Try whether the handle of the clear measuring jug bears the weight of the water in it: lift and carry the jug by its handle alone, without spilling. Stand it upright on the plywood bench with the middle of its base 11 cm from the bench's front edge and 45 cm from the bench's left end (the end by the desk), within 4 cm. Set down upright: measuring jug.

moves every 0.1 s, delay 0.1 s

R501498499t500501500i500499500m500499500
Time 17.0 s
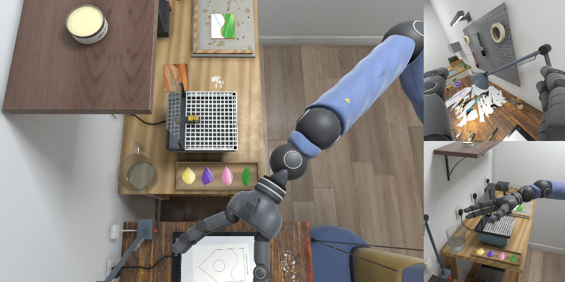C576 R499649218443506418424533556152t500408677i515590678m485590678e631670356

R497501501501501499500t500505500i500495500m500495500
R492506506502503498500
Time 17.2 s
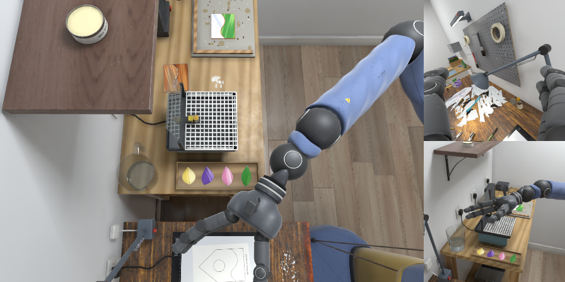C576 R499650218443507418424533556152t500410677i515588678m485588678e631670356

R486512511504505496500t500504500i500496500m500496500
R482515515505506495500t500504500i500496500m500496500
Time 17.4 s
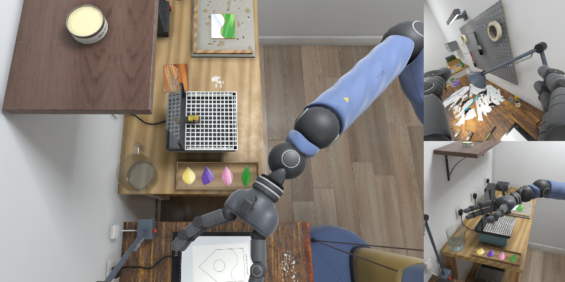C576 R496652221440510421427534559149t500413677i515585678m485585678e630670356

R480517516506507494500t500503500i500499500m500499500
R477518519506508493500t500507502i500495501m500495501
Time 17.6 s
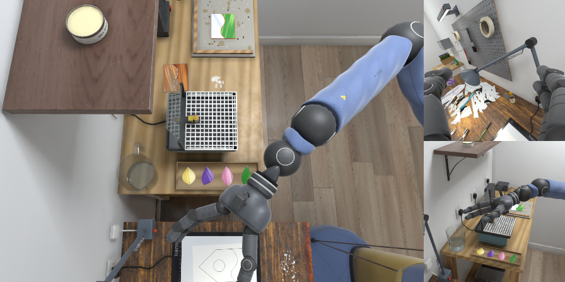C576 R492655223438514423430534562145t500415677i515583679m485583679e629670356

R476520520506509493500t500501499i500499499m500499499
R475521521507509493500t500507502i500494501m500494501
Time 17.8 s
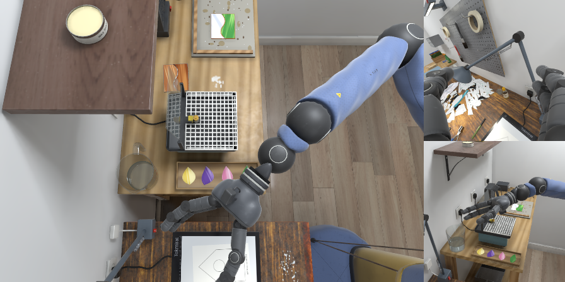C576 R487660227435520427435535568141t500418678i515581679m485581679e627671355

R474521521507509493500t500516503i500487503m500487503
R473521522507509493500t500498499i500502499m500502499
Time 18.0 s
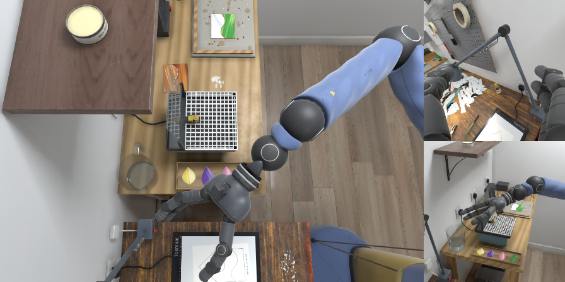C576 R481665232431527432441535573135t500421678i515579679m485579679e624673354

R473522521507509492500
R473522522507510492500
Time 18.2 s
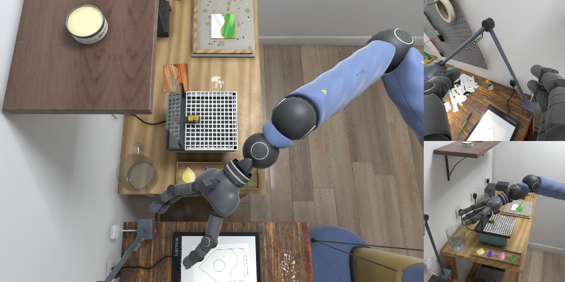C576 R475670237429533438448534578128t500425679i515576680m485576680e621674353

R473522522508510492500
R473522522508510492500i500501500m500501500
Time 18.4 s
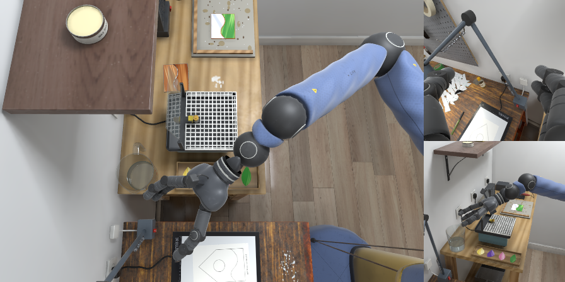C576 R469675242427540444455534583140t500418677i515581678m485581678e616676351

R472521522507510492500
R472522522507510492500
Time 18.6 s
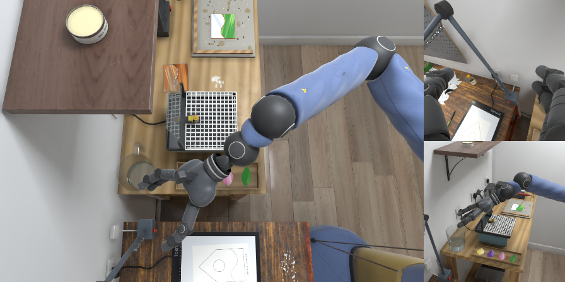C576 R463680247426547451462531587141t500418677i515582678m485582678e610677349

R472523523508510492500
R472522522508510492500
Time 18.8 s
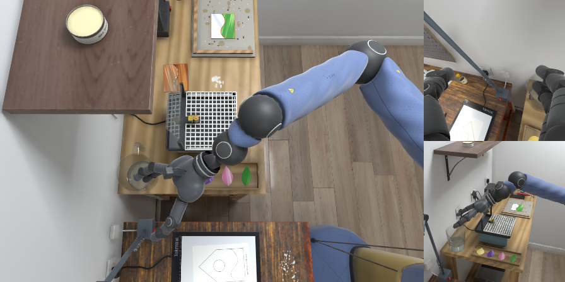C576 R457685252426553458470529591142t500418677i515582678m485582678e605678347

R472521522508510492500
R473522521507510492500
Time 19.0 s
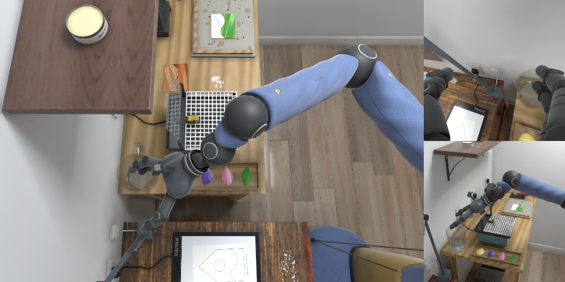C576 R451691257427559466478526594141t500417677i515581678m485581678e599679344

R473522521507510492500
R473522521508509492500
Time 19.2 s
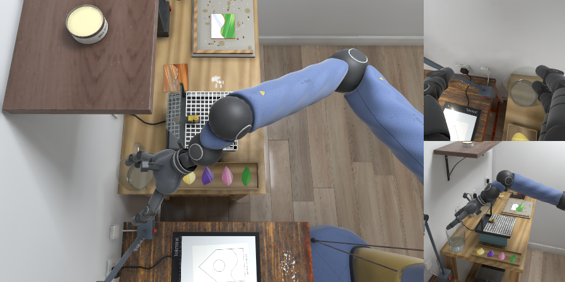C576 R445696262429565474485523596141t500417677i515581678m485581678e592680341

R473520521508509492500
R474520519507509492500e470492483
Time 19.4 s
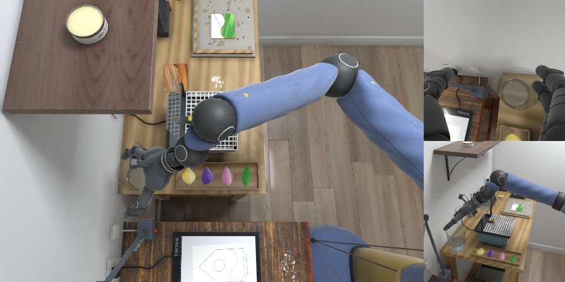C576 R439701267431570481492518598141t500417677i515581678m485581678e586680337

R475519518506509492500e472483485
R477517517506509492500e473475486
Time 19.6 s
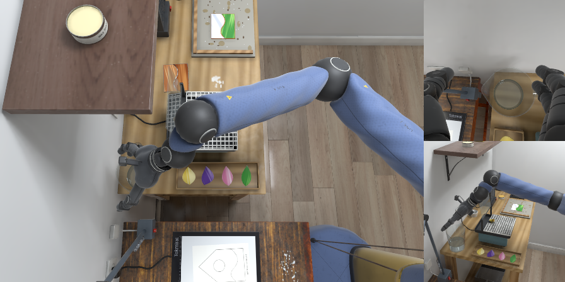C576 R433706271434575488499514599141t500417677i515581678m485581678e580678333

R480515515506508492500e474473486
R483512511505507492500e475475485
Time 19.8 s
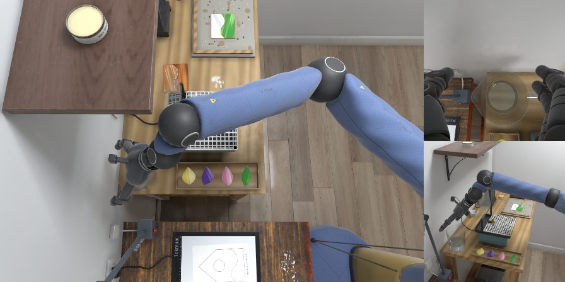C576 R428710275438579495505510599141t500417677i515581678m485581678e574673331

R489507508503505494500e482485488
Re490492493
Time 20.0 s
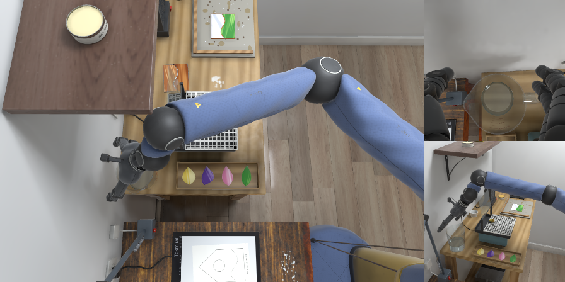C576 R425712277443582500510507599141t500417677i515581678m485581678e569668328

R501499500
hold
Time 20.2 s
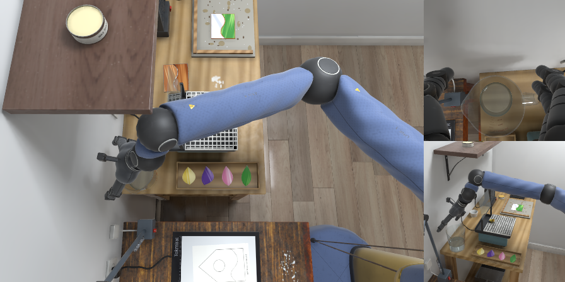C576 R424713278444583501511506599141t500417677i515581678m485581678e567665326

hold
hold
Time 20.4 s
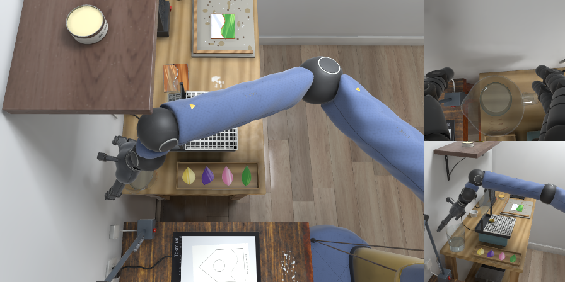C576 R424713278444583501511506599141t500417677i515581678m485581678e567665326

hold
R501498498
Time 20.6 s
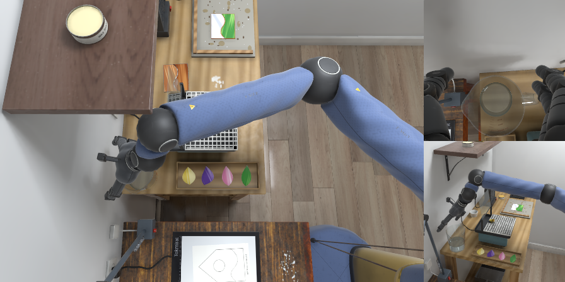C576 R424713278444583501511506599141t500417677i515581678m485581678e567665326

R501497498
hold
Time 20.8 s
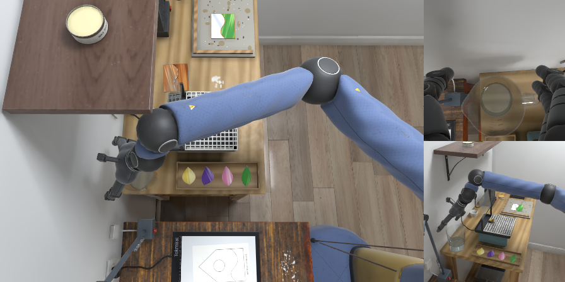C576 R424713278444583501511506599141t500417677i515581678m485581678e567665326

hold
hold
R499505497e499500499
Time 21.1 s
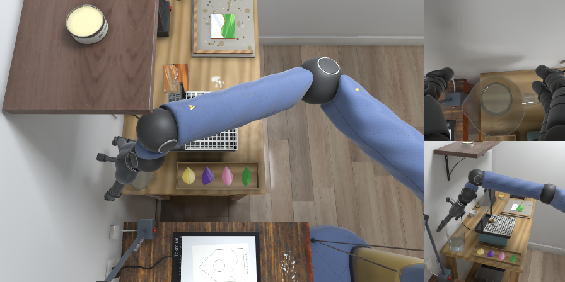C576 R424712278444583501511506599141t500417677i515581678m485581678e567665326

R497511495e500497500
R497514495e500499500
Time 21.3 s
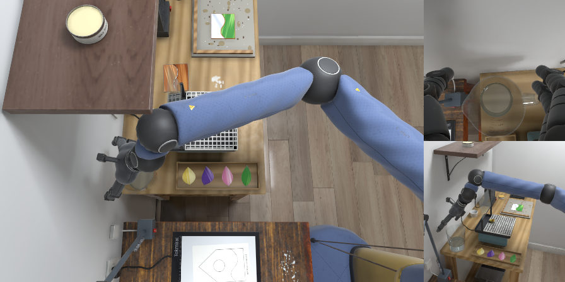C576 R424713277444583501511506599141t500417677i515581678m485581678e567665326

R500513498e501502501
R502511499e502507501
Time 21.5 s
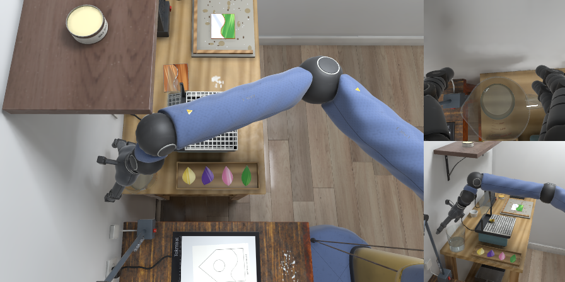C576 R423718276444583501511506599141t500417677i515581678m485581678e566664326

R503507500
R506503499
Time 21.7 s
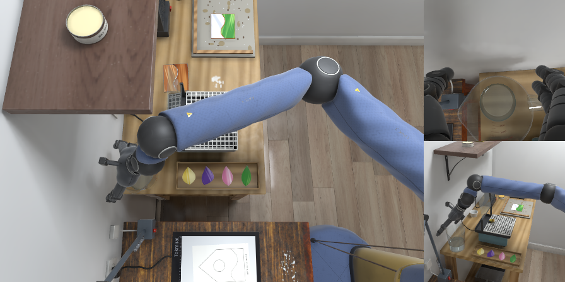C576 R423720277444583501512506599141t500417677i515581678m485581678e567665326

R508501500500502501500
R509498501499505501500
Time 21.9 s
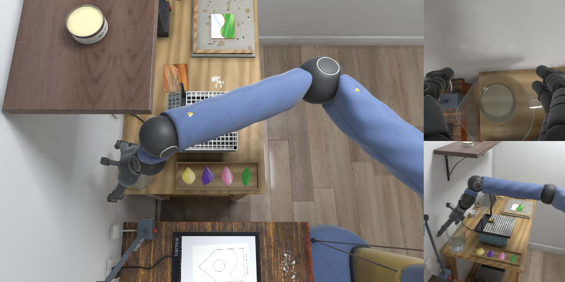C576 R424721277444583501512506599141t500417677i515581678m485581678e568665327

R509497502498508501500
R511496502498510502500
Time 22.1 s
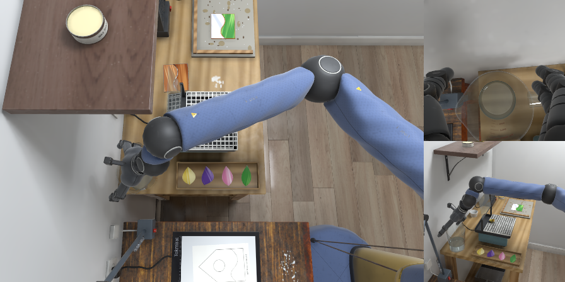C576 R425721277443582503515507599141t500417677i515581678m485581678e569666328

R513496502498512502500
R516496502498513503500
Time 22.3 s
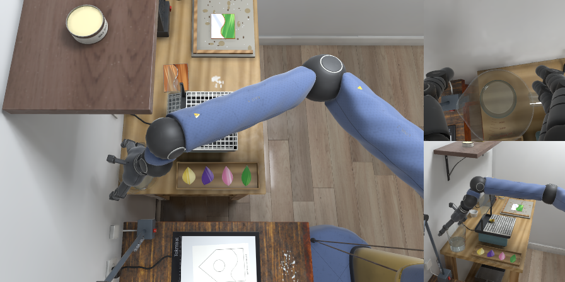C576 R427721278442582505521509597142t500417677i515581678m485582678e570666329

R517496500497514503500
R517496498497515503500
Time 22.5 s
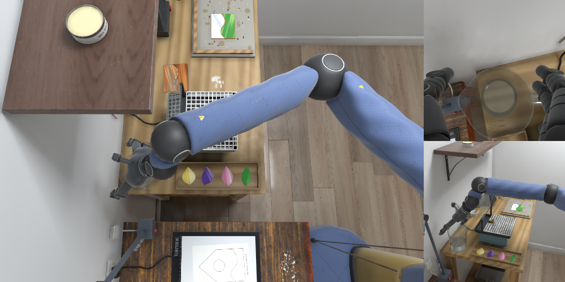C576 R430720279442581509530511595142t500417677i515581678m485582678e571666330

R516496496498515503500
R516496494498515504500e499494500
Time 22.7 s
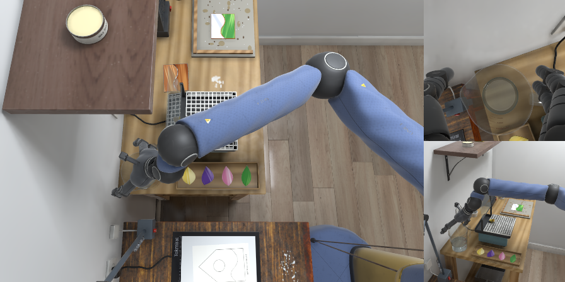C576 R433719279441579513539514591142t500417677i515581678m485582678e572667330

R516496493498514504500m500498500e499487501
R516495492498514504500m500498501e497483500
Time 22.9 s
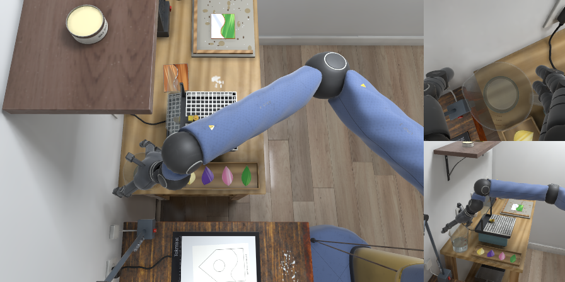C576 R437719279440578519548516586142t500417677i515581678m485583678e572666330

R515496491498514503500e492483495
R513497490498513503500e491483495
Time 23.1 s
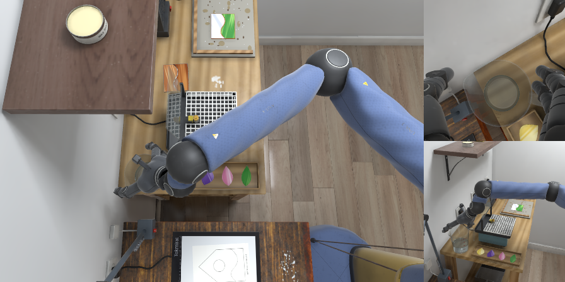C576 R440718277440576524557520580142t500417676i515581678m485582678e571660330

R510497490499511503500e490484494
R508497491500509503500m500498500e490486493
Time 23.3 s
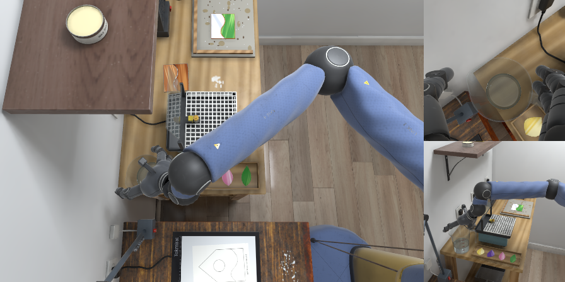C576 R442718276440575528562522575142t500417676i515581678m485582678e570658329

R506498493500507502500e491489495
hold
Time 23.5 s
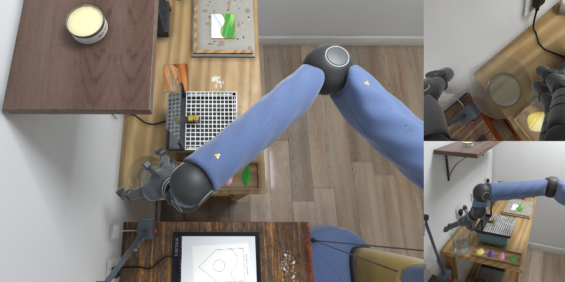C576 R444717275440574531566523571142t500417676i515581678m485582678e568654328

R502498497
R501498498
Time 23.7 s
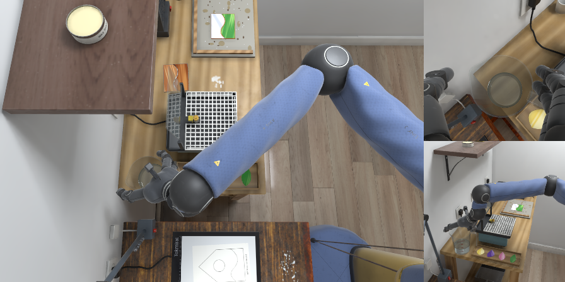C576 R445717274441574533568524569142t500417676i515581678m485582678e567653327

Rm500498501
R501497499t500504500i500496500m500494500
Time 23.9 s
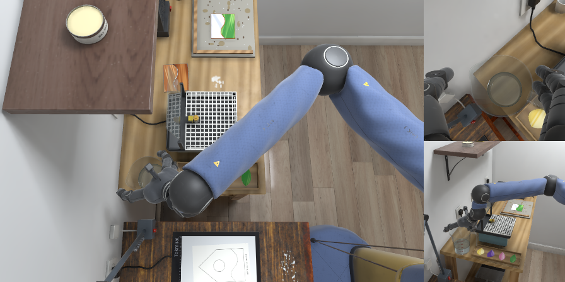C576 R445717274441574533568523569142t500417676i515581678m485582678e567653327

R502493499500501501500t500512500i500488500m500487500e503496503
R503488500501500502500i500488500m500493500e504490503
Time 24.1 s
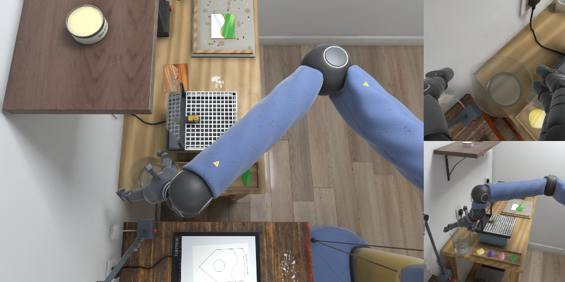C576 R445717274441574533568524569140t500418676i515581678m485580678e567653327

R505484499502499504500t500509500i500488500m500503500e507485506
R508486499502499505500t500505500i500488500e509485507
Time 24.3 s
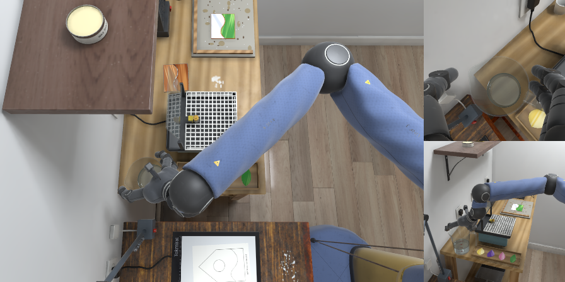C576 R445715274440573534568524569123t500427677i515572678m485574678e567650327

R508482497502498507500t500504500i500488500e513480509
R511488496503497508500t500505500i500488500e516487511
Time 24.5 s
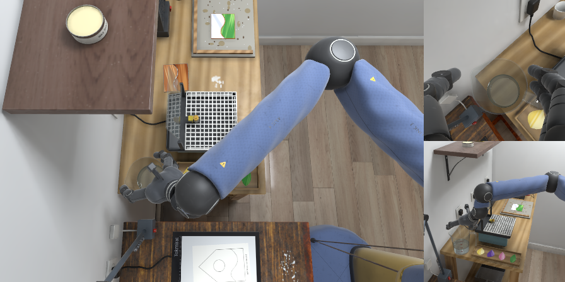C576 R446712274437570534567526570119t500430677i515565678m485579678e569646328

R511487495504495509500t500507500i500488500e520495514
R513492494504495510500t500507500i500488500e521504515
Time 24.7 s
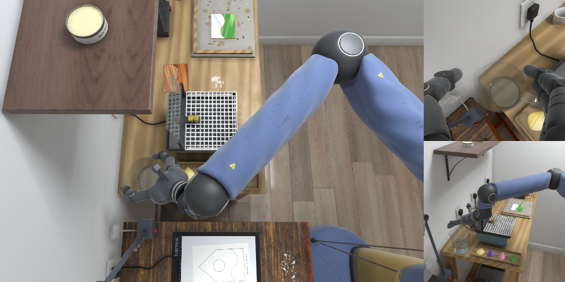C576 R448710274433566534564528572113t500433677i515558678m485580678e572643330

R514495494503495511500t500506500i500488500
R514495493503494512500t500505500i500488500
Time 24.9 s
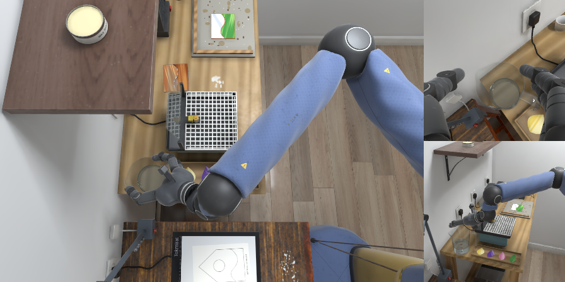C576 R450708273427560534559530575105t500438677i515551678m485580678e575642333

R514496493503495512500t500505500i500488500
R515498492502495511500t500505500i500488500
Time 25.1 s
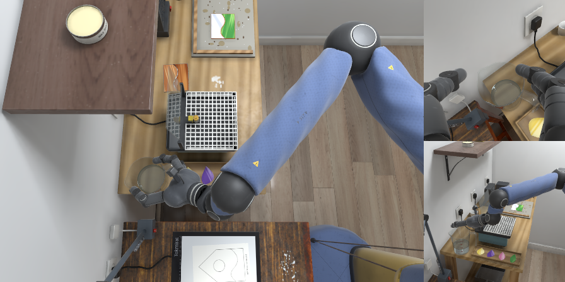C576 R452707272421553532553533578099t500440677i515544678m485580678e580645337

R514499491502496511500t500506500i500488500
R514500492501497511500t500506500i500495500
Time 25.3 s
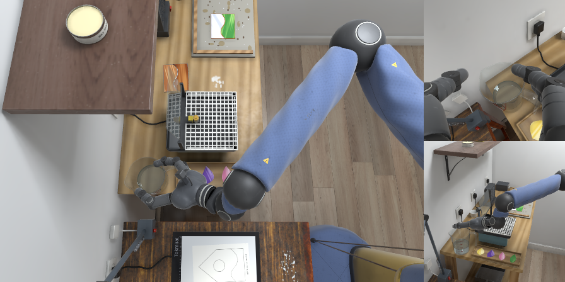C576 R456707270415544530547536580091t500444677i515535678m485580678e588649341

R514502491500498510500t500506500i500495500
R514503492500499509500t500509500i500496500
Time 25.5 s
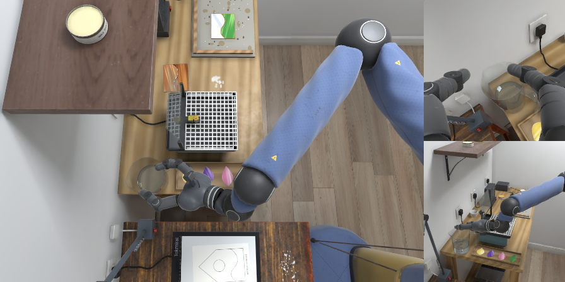C576 R457707269413539529544538581086t500447677i515531678m485580678e590650343

R514504493500501507500t500511500e517503507
R513506494499503505500t500512500e508502504
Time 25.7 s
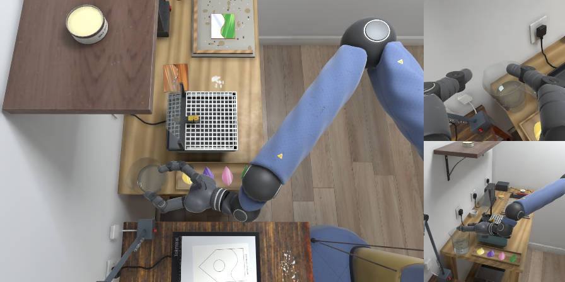C576 R460708268410534529541541581081t500451677i515529678m485580678e594652345

R512507493498504504500t500512500e502504501
R511509494498505502500t500512500e496510498
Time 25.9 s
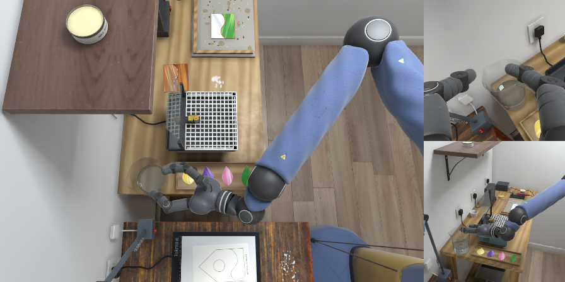C576 R463710267410530531542544580071t500460677i515527678m485580678e595654345

R509507495499505501500t500502499i500498499m500495501e493514497
R508505495499504501500t500509497i500491498m500486502e495517496
